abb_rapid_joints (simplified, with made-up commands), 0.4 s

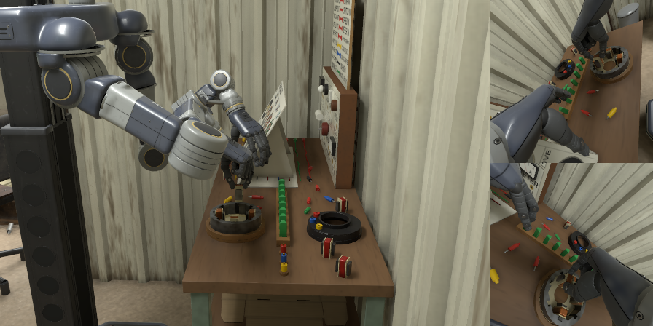R joints 16 67 -100 114 28 -96 97, 391 2 110, 1 0 -100, 100 0 1, 6, tips 15 33 124, 16 64 125, 7 45 62, -10 43 56, -22 42 51. L joints 19 11 -4 119 34 -106 -44, 397 186 120, 0 0 -100, -71 71 -1, 96, tips 15 12 123, 21 -106 124, 4 -106 125, -13 -107 122, -28 -104 102. Torso joints 559. Base. Camera 489 -1177 583, -6 94 -33, 100 6 -1
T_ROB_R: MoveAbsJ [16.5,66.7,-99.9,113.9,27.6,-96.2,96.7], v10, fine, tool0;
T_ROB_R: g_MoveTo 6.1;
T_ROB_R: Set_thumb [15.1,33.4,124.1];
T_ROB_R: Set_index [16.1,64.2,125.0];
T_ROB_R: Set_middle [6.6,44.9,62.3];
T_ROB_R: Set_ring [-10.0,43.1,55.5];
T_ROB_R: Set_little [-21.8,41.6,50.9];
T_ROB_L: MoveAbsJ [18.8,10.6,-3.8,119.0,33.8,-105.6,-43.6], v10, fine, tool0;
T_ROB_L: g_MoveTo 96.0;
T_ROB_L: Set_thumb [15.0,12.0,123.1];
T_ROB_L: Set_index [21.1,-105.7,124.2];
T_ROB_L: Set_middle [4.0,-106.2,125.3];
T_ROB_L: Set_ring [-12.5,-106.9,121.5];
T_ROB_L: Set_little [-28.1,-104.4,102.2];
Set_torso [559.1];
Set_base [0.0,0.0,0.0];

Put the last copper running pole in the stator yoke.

T_ROB_R: MoveAbsJ [15.5,65.3,-101.0,113.2,26.2,-96.2,97.8], v30, fine, tool0;
T_ROB_R: g_MoveTo 0.0;
T_ROB_R: Set_thumb [16.6,46.1,119.5];
T_ROB_R: Set_index [17.7,50.9,121.1];
T_ROB_R: Set_middle [6.6,44.4,62.6];
T_ROB_R: Set_ring [-10.4,42.6,55.6];
T_ROB_R: Set_little [-21.1,40.8,51.5];
Set_base [0.0,-0.1,0.0];
